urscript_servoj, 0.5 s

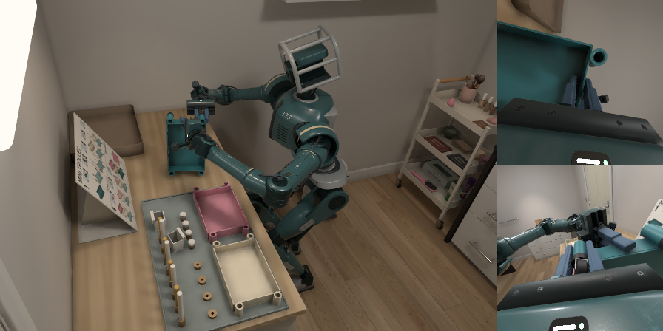R joints 65 35 -51 107 -58 36 -41, 452 38 264, 6 100 1, 100 -6 1, 24. L joints 94 50 -88 102 -19 22 19, 524 31 250, 30 -95 -7, -3 -9 100, 15. Torso joints 251. Base. Camera 592 1320 1049, -20 -76 -61, -98 21 7
servoj([1.1329, 0.6142, -0.8925, 1.8658, -1.0105, 0.6316, -0.7088]) # right
rq_move(199) # right
servoj([1.6341, 0.8728, -1.5315, 1.7834, -0.3362, 0.3866, 0.3382]) # left
rq_move(221) # left
set_torso([0.251])
set_base([0.000, 0.000, 0.0000])

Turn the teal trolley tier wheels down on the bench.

servoj([1.1308, 0.6101, -0.8911, 1.8630, -1.0078, 0.6353, -0.7156]) # right
rq_move(255) # right
servoj([1.6332, 0.8718, -1.5288, 1.7839, -0.3345, 0.3844, 0.3376]) # left
rq_move(255) # left
